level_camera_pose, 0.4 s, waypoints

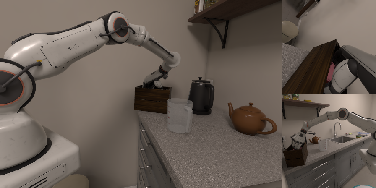R 92 202 957, 18 90 41, -93 1 37, 62, tips 21 9 177, 21 123 178, 9 62 104, -14 58 90, -31 56 82. Camera 310, 1 21 98, 100 -3 0
R523551489518590541407501537062t500500500i500500500m500500500r500500500l500500500

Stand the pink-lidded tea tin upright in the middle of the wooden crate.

R523536489518590541407501537063t500499500m500500501r500499504l500501501
